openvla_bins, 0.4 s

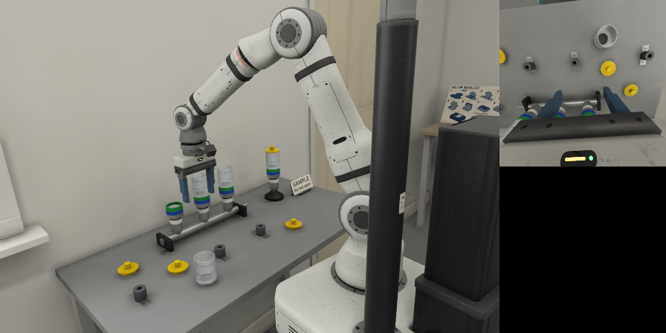R -147 78 1046, 6 95 31, -72 26 -65, 78. Base. Camera 585, -6 -95 -30

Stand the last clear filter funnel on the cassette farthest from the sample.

139 175 68 128 128 128 181 128 128 128
